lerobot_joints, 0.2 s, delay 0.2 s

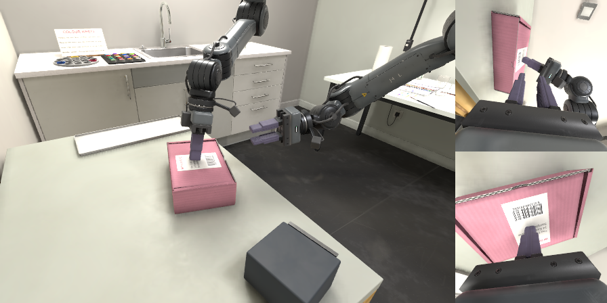R joints 1 1 -32 77 -1 -62 55, 413 -25 86, 23 13 -96, 34 92 21, 0. L joints -17 16 -66 73 52 23 -66, 260 37 135, 92 -34 -18, 17 -6 98, 27. Torso joints 733. Base. Camera 682 485 441, -51 -69 -51, -82 58 4
{"right_j1.pos": 1.0, "right_j2.pos": 1.1, "right_j3.pos": -32.2, "right_j4.pos": 77.0, "right_j5.pos": -1.2, "right_j6.pos": -61.8, "right_j7.pos": 55.1, "right_grip.pos": 0, "left_j1.pos": -17.3, "left_j2.pos": 16.4, "left_j3.pos": -65.5, "left_j4.pos": 72.5, "left_j5.pos": 51.9, "left_j6.pos": 22.8, "left_j7.pos": -66.3, "left_grip.pos": 29, "t1.pos": 733.4, "forward.pos": 0.0, "left.pos": 0.0, "turn_left.pos": 0.0}

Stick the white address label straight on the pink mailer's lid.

{"right_j1.pos": 0.6, "right_j2.pos": 1.3, "right_j3.pos": -32.1, "right_j4.pos": 78.4, "right_j5.pos": -1.2, "right_j6.pos": -62.6, "right_j7.pos": 55.0, "right_grip.pos": 1, "left_j1.pos": -18.2, "left_j2.pos": 17.5, "left_j3.pos": -65.8, "left_j4.pos": 74.2, "left_j5.pos": 52.4, "left_j6.pos": 22.9, "left_j7.pos": -66.7, "left_grip.pos": 72, "t1.pos": 733.3, "forward.pos": 0.0, "left.pos": 0.0, "turn_left.pos": 0.0}
